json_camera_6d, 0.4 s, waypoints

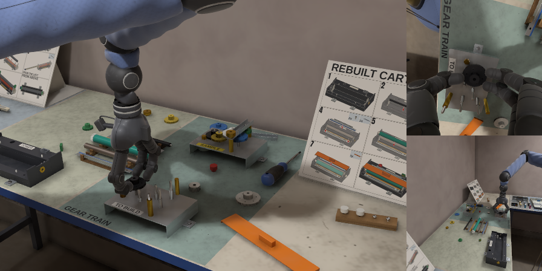R -157 111 1305, 4 90 44, 42 -41 81, 37, tips 0 -31 159, 15 30 160, -15 28 160. Base. Camera 727, -4 -90 -44
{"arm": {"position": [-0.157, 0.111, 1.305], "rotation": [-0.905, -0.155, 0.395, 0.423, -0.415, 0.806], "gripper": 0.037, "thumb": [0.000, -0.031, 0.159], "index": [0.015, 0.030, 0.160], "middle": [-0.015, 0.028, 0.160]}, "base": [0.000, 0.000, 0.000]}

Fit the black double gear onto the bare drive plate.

{"arm": {"position": [-0.156, 0.116, 1.307], "rotation": [-0.905, -0.155, 0.395, 0.423, -0.415, 0.806], "gripper": 0.022, "thumb": [0.000, -0.022, 0.156], "index": [0.015, 0.022, 0.157], "middle": [-0.015, 0.021, 0.157]}, "base": [0.000, 0.000, 0.000]}
